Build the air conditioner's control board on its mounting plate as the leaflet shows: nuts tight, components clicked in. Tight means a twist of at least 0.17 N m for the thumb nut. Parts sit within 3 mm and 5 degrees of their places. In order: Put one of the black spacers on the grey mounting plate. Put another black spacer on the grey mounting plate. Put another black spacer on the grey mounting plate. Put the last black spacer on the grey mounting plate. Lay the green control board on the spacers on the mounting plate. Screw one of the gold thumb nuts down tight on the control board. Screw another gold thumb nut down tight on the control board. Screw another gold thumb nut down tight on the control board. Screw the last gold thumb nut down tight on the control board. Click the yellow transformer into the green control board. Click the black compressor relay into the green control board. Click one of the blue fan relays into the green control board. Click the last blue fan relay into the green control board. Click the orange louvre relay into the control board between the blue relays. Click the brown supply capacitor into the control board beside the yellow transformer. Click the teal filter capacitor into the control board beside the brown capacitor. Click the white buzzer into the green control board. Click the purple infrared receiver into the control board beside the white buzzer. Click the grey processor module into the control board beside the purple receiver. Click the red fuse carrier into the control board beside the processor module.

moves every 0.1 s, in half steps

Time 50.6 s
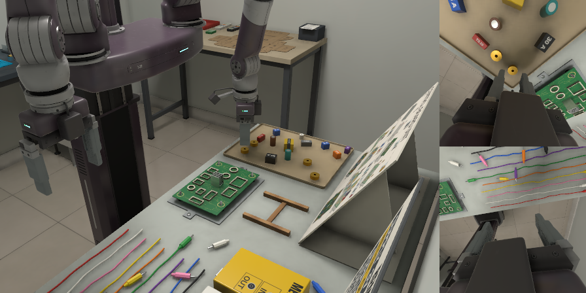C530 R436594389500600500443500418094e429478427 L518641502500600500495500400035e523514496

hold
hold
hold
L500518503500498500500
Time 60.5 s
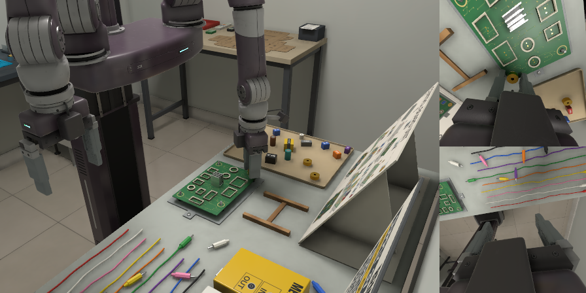C530 R436594389500600500443500418094e429478427 L520645465500600500466500594033e511520483

L501498502500378500500
L501498502500378500500
L498498501500380500500
L498498501500380500500
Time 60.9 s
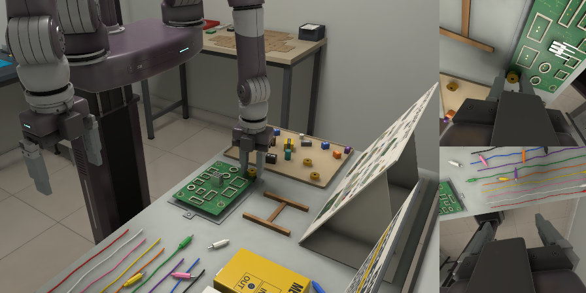C530 R436594389500600500443500418094e429478427 L520645465500600500405500532033e511520483

L500500503498380501500
L500500503498378501500
L500498503500378500500
L500498503501380502500
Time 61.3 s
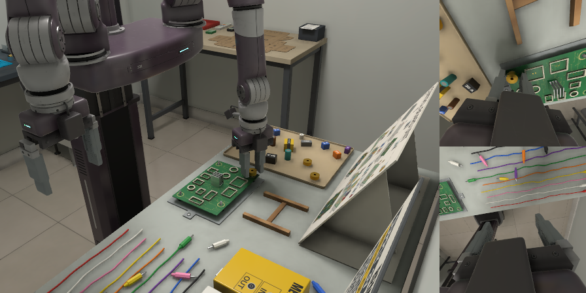C530 R436594389500600500443500418094e429478427 L520645465500600500416501446033e511520483

L500498503498380501500
L501498502498380501500
L501498502500380500500
L500498503500380500500
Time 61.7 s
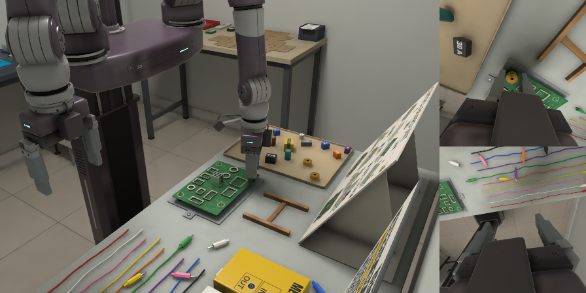C530 R436594389500600500443500418094e429478427 L521645465500600500489500401033e511520484

L500498503500378500500
L500498503500380500500
L500500503500380500500
L500500503498380501500
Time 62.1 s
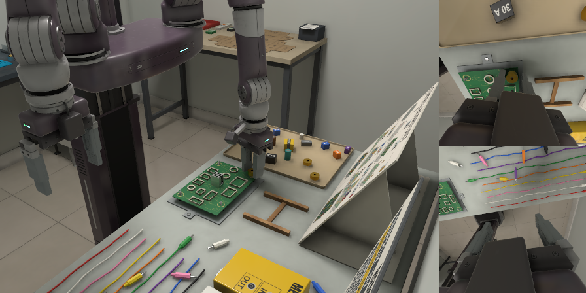C530 R436594389500600500443500418094e429478427 L520645465500600501571501429033e511521484

L500498503499380498500
L500498503499384498500
L500498503500400500500
Re500502500 L500498503500422500500e505498494
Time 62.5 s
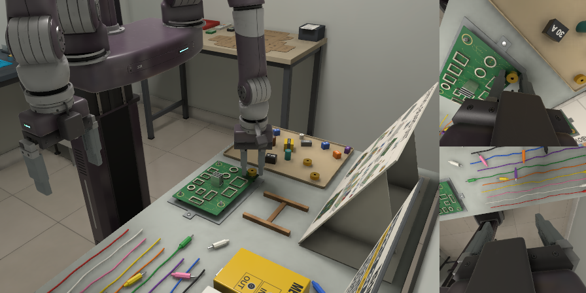C530 R436594389500600500443500418094e429478427 L521645465500600500600500493033e511521484

L500498503500456500500
L500500503500484500500
hold
hold
